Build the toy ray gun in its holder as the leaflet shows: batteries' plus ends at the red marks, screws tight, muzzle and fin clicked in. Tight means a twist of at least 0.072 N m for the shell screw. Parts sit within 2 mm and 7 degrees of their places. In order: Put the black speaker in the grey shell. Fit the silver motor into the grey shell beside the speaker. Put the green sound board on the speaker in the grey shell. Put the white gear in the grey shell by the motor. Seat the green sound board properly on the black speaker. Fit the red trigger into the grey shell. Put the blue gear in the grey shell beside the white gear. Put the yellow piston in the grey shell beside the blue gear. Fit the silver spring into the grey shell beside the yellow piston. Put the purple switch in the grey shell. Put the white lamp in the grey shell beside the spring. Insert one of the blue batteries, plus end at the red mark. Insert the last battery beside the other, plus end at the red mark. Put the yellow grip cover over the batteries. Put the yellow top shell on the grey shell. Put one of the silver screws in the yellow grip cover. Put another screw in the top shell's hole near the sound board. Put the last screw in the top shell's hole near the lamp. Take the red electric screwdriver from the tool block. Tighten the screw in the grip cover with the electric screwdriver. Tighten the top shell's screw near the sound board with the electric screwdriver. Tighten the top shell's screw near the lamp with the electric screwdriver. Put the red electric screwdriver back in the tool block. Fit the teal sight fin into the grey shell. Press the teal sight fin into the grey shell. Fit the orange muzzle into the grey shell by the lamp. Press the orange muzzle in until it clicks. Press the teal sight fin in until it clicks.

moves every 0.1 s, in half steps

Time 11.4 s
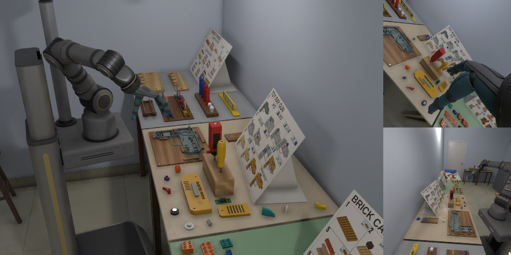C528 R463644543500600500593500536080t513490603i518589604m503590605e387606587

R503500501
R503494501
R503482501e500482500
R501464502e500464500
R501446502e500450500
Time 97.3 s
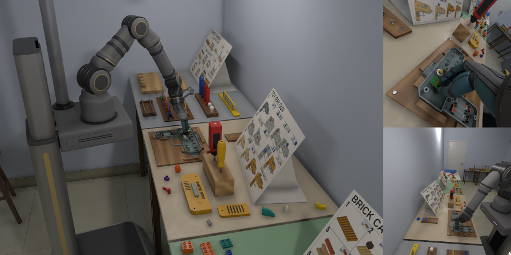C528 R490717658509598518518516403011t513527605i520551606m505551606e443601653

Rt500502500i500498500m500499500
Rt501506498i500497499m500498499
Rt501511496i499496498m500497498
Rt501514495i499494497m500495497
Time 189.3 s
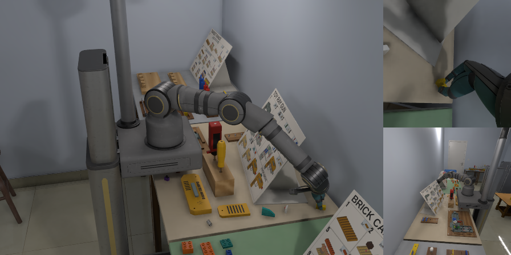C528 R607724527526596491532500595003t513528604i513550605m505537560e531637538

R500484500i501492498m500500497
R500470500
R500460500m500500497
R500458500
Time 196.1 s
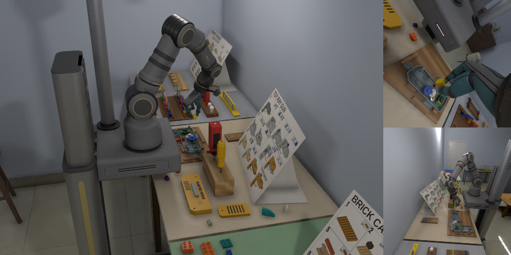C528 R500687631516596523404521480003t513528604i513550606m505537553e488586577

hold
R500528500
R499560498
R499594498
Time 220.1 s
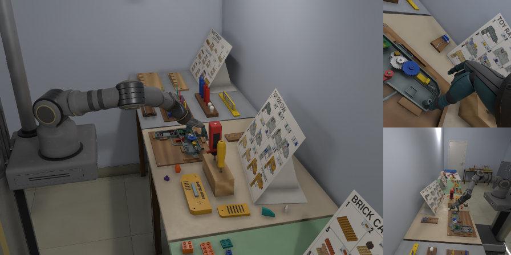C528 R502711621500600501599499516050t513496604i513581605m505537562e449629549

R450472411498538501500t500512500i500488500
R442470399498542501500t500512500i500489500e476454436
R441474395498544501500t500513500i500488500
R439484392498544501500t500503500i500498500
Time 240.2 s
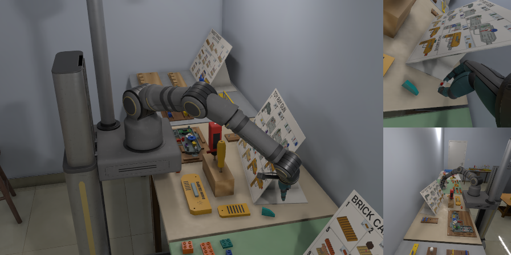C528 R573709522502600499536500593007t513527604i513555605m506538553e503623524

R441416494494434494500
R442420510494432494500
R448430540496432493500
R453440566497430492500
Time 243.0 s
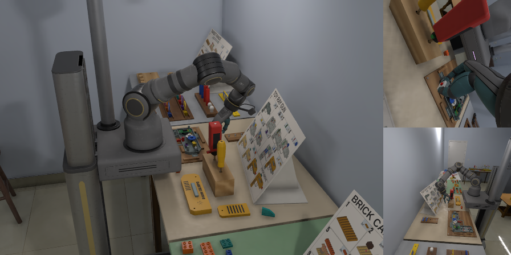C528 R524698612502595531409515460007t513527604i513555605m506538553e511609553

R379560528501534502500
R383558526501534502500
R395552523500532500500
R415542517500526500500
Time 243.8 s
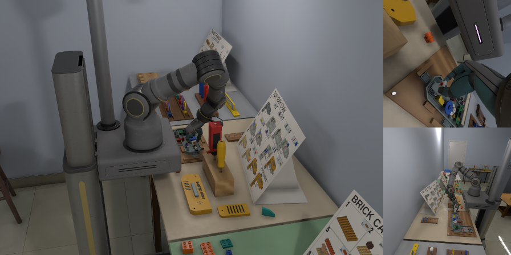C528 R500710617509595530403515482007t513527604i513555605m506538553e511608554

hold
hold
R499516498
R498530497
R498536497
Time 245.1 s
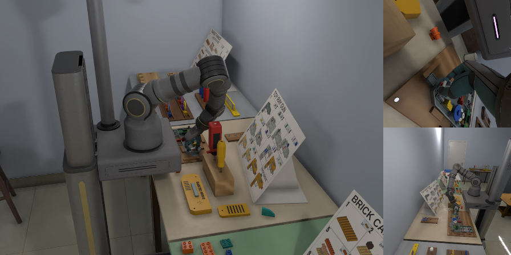C528 R499718616509595530403514482007t513527604i513555605m506538553e514613556

R502500506472500509500
R503500512462500511500
R503500512457500512500
R503502512463500510500
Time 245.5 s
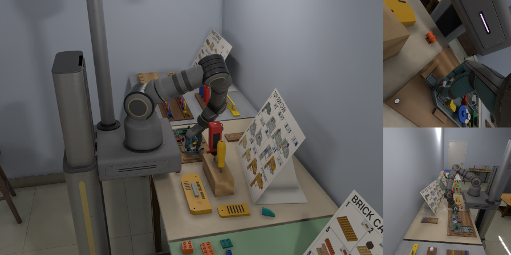C528 R500719617504599515402507481007t513526604i513555605m506538553e515615565

R503504508474500508500
hold
R501502502494500502500
hold
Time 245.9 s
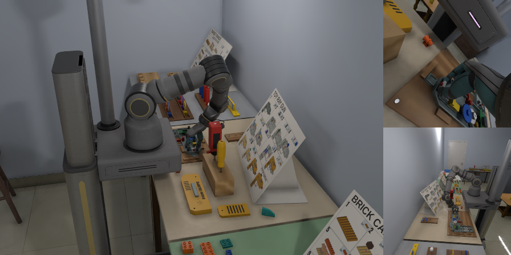C528 R500719618499600501402500480007t513527604i513555605m506538553e516618571

R500500500
hold
hold
Rt500504499i500496499
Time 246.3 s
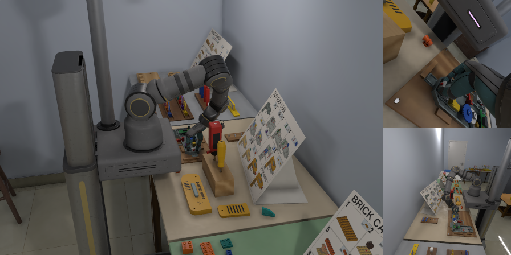C528 R500719618499600500402500481007t513527604i513555605m506538553e516618571

Rt500501500i500500501
Rt500499500i500501500
Rt500498500i500502500
Rt500498500
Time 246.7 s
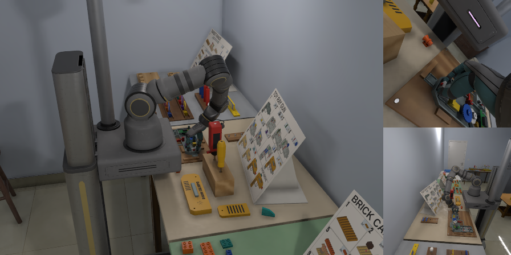C528 R500719618499600500402500480009t512525604i513556605m506538553e516618571

hold
hold
Rt500498500m500499502
Rm500500505
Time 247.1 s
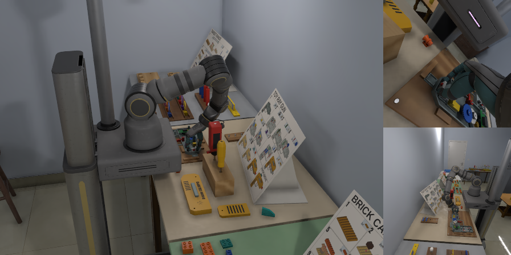C528 R500719618499600500402500480011t512523604i512557605m506537554e516618571

Rt500498500m500500505
R499490498m500500503
R499474498m500498504
R499460503m500499503
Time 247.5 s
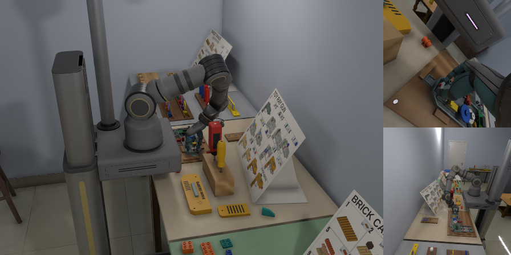C528 R500717618500600500402500480012t512522604i512558605m506536559e516617571

R500456507m500499503
R498462508
R499476506m500500502
hold
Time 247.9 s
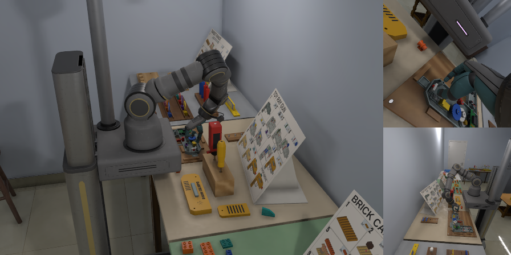C528 R499711620500600500402500481012t512522604i513558605m506536562e514613570

Rm500501501
hold
hold
R508498502500520500500t500494500i500505500
R515496504500542500500t500488500i500511500
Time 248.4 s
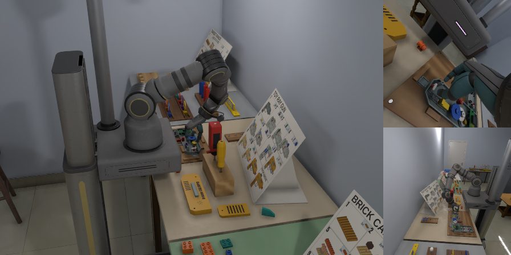C528 R500711620500600500401500483014t512521604i513558605m506536562e514613570

R522492504500558500500t500484500i500516500
R525492505500566500500t500486500i500514500
R525492505500568500500
R525492505500568500500
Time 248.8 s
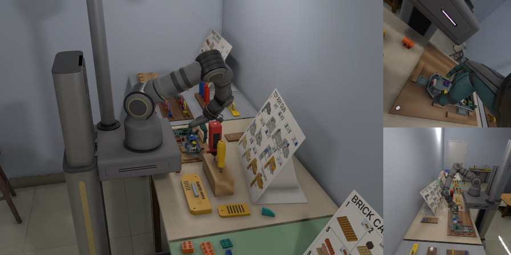C528 R503710621500600500402500518038t512505605i512575605m506537562e513611563

R523490506500568500500
R524490508500568500500
R523490506500568500500
R525492505500568500500
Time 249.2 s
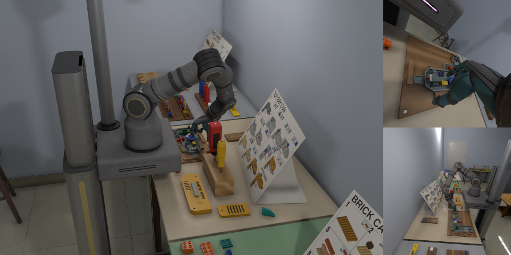C528 R507709622500600500416500555040t512503604i512576605m506537562e511608557

R525492505500568500500
R525492505500568500500
R525492505502568499500
R525492505502568499500
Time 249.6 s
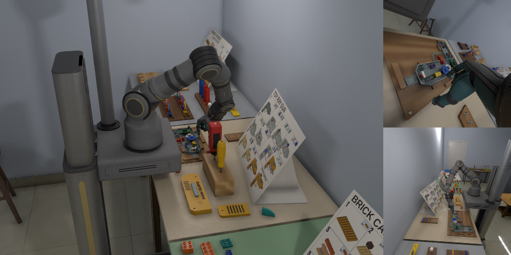C528 R511707623500600500444500583040t512503604i512576605m506537562e508604553

R523492506502568499500
R524490508500568500500
R524490508500568500500
R523492506500568500500
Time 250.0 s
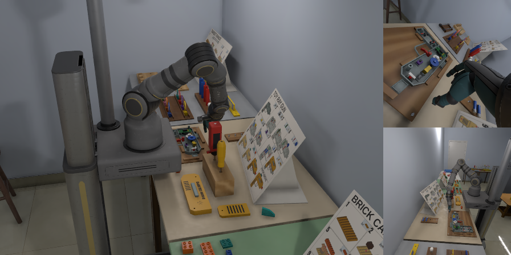C528 R515706624500600500480500598040t512503604i512576605m506537562e505601550

R525492505500568500500
R525492505500568500500
R525492505500566500500
R523492506502566499500
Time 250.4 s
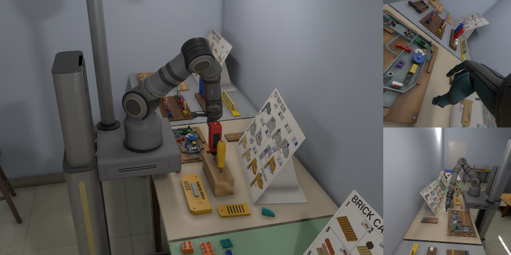C528 R519705625500600500520501598040t512503604i512576605m506537562e502597552

R523492506502566499500
R521492505499560498500e492484527
R514494503499542498500e495488521
R508496502
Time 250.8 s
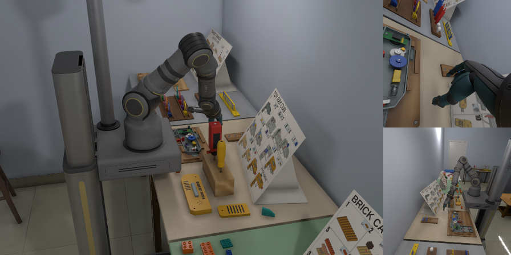C528 R523704626500600500552500586040t512503604i512576605m506537562e501595556

R504498499500508500500
hold
hold
hold
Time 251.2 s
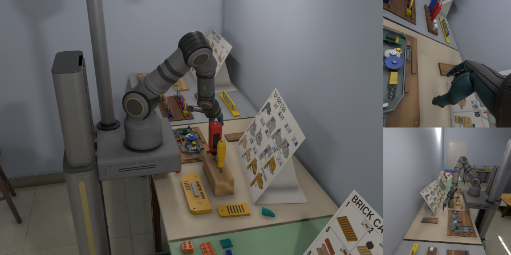C528 R523704626500600500555500584040t512503604i512576605m506537562e501595556

B503503500
B512512500
B523523500
B531531501
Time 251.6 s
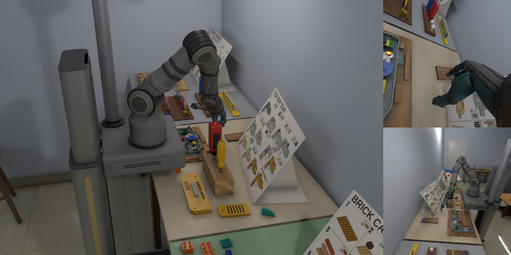C528 R528703634500600500555500584040t512503604i512576605m506537562e505595562

B534534501
B531531500
B524524500
B513513500
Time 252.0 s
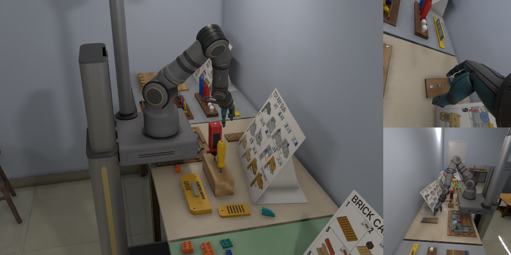C528 R538704648500600499554501584040t512503604i512576605m506537562e515595577

hold
hold
hold
hold
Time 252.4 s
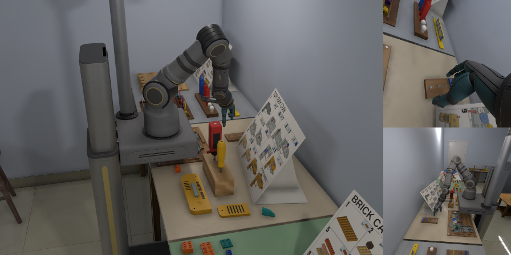C528 R538703649500600500554500584040t512503604i512576605m506537562e515595578

hold
hold
R508502502500522500500
R517504503500542500500
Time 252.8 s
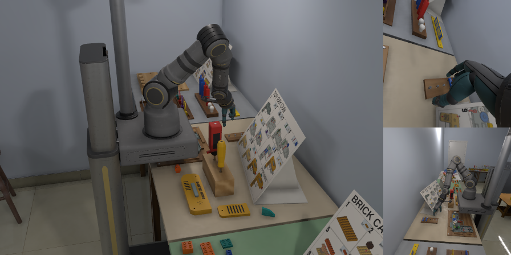C528 R539704649500600500559500581040t512503604i512576605m506537562e516595579

R522506504500560500500
R525506505500566500500
R525508505500568500500e515514540
R525508505499568498500e520520540
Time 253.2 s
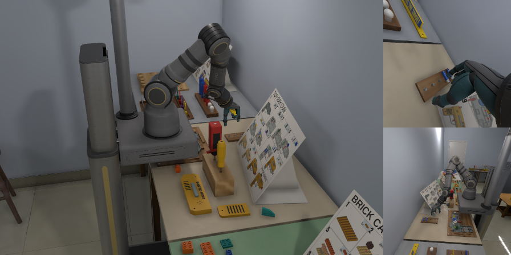C528 R543705650499600500585500553040t512503604i513576605m506537562e517595585

R523508506499568498500e521524539
R523508506499568498500
R523508506500568500500
R525508505500568500500
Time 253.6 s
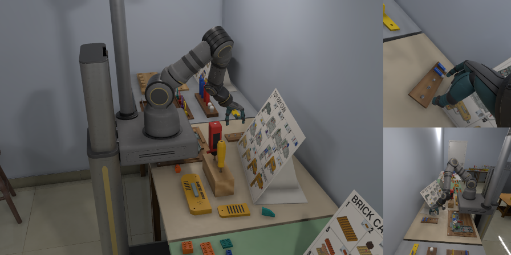C528 R547706651500600500599500516040t512503604i513576605m506537562e520600592

R525506505500568500500
R523508506497568499500
R523508506497568499500e521540541
R523508506499568498500e520544540
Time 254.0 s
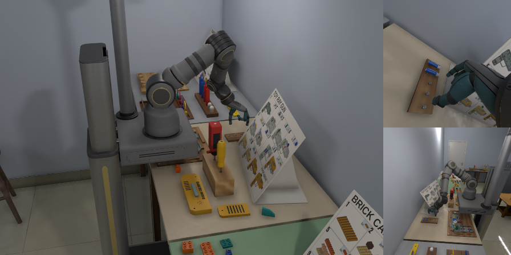C528 R550708652500600500598500481040t512503604i513576605m506537562e523605599

R523508506500568500500
R523508506500568500500
R523506506500568500500
R523506506500568500500
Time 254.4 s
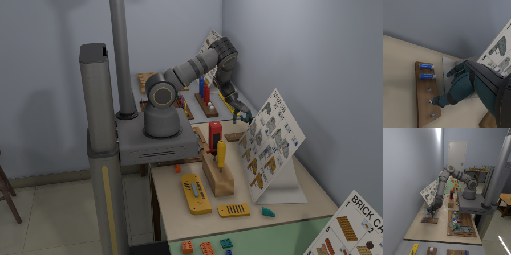C528 R555709654500600500580500441040t512503604i513576605m506537562e526612605

R525508505500568500500
R525508505500568500500
R525508505499568498500
R523508506499568498500
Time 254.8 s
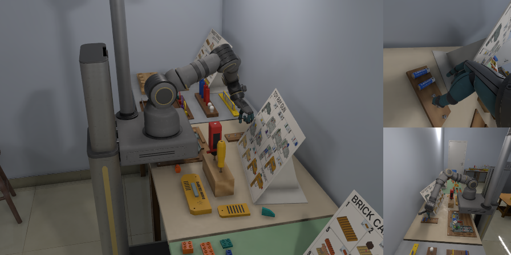C528 R559711655500600500551500414040t512503604i513576605m506537562e527620611

R523508506500566500500
R521506505500562500500
R516504502500542500500
R507502500500522500500
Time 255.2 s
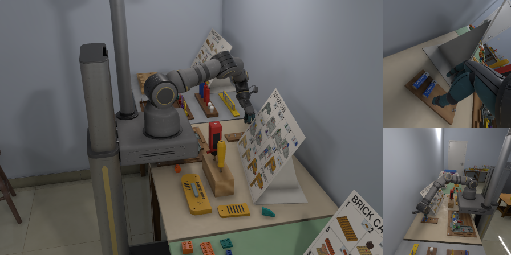C528 R562712656499600500521500402040t512503604i513576605m506537562e528628616

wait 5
R502498499
hold
hold
hold
R507520503
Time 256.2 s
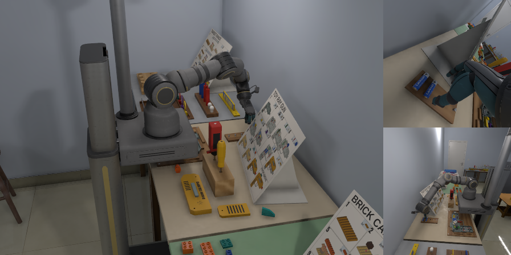C528 R562712656499600500520500402040t512503604i513576605m506537562e528629617

R512540507501498497500
R511550509
R508544504t500503500i500498500
R503528501500498500500t500505500i500496500
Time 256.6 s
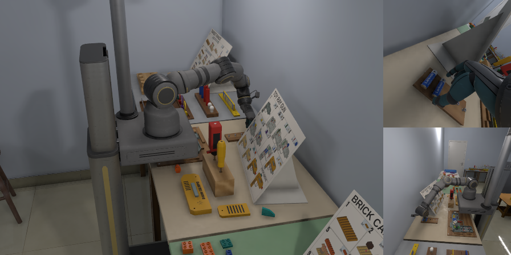C528 R564719657500600500521500402038t512505604i513575605m506537562e527635619

R502514499i500496500
Rt500504500i500496500
Rt500503500i500495500
Rt500503500
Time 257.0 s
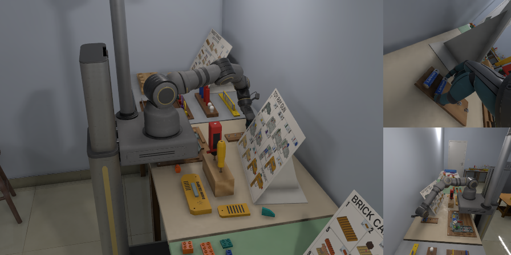C528 R564720657500600500521500402031t512509604i513570605m506537562e527636620

Rt501504500i500495500
Rt501501500i500498500
Rt501505500i501495500m500500499
Rt500509499i501491499m500500497
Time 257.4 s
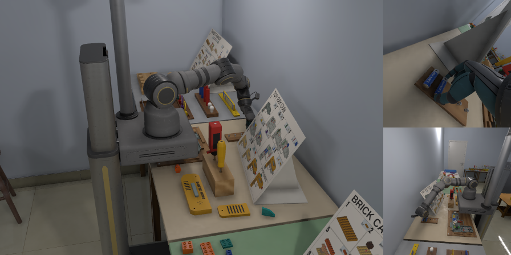C528 R564720657500600500521500402030t513510605i513568606m506537562e527636620

R499496498t500511499i501489499
R499476498t500512499i501488499m500500497
R494456499500498500500m500500497
R469446501500486500500
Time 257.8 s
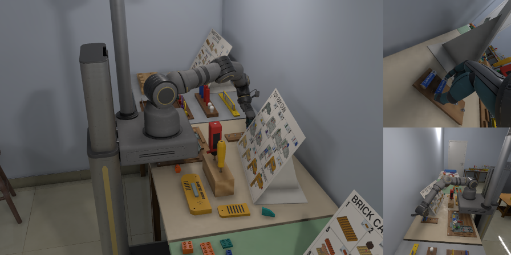C528 R564716657500600500522500402029t512510605i513567606m506537558e527634619

R438452501499472498500m500500497
R405460502497456499500e493426476
R383466502497446499500e487426480
R369470502496438498500m500500498e481432489
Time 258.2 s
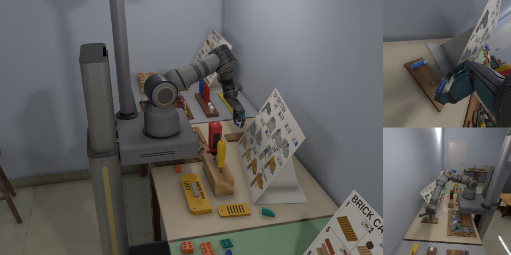C528 R548710658501600499546499411029t512510605i513567606m506537556e526622616

R364470502496436498500
R362472504496436498500
R362474504496436501500t501512499m500501498
R362482504496436501500
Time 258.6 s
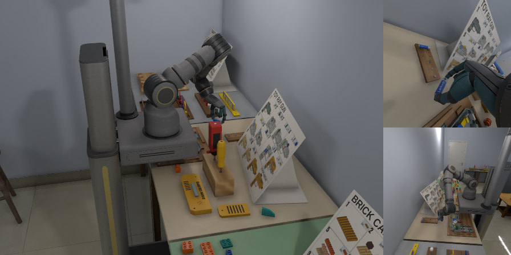C528 R525705659504600498575496434029t512511605i513567606m506537553e521612616

R361490502496436498500
R361504502498436497500e463492545
R362512504498434497500e462508555
R362518504499436498500
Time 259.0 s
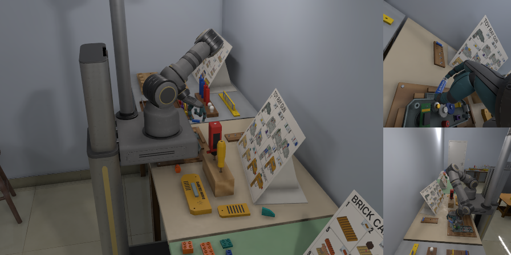C528 R505706660506600498592493462029t512511605i513567606m506538553e515609623

R362522504499436498500
R362524504499436498500
R367522503499438498500
R385518501499446498500
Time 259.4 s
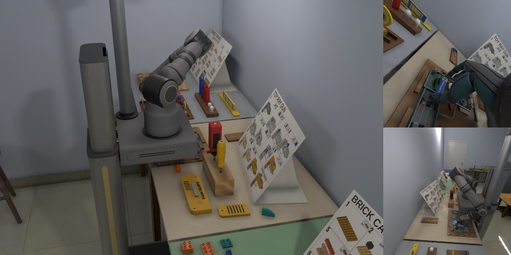C528 R479710661509600500600491503029t512511605i513567606m506538553e505613635

R408514499499456498500
R443510498500472500500
R473504499
hold
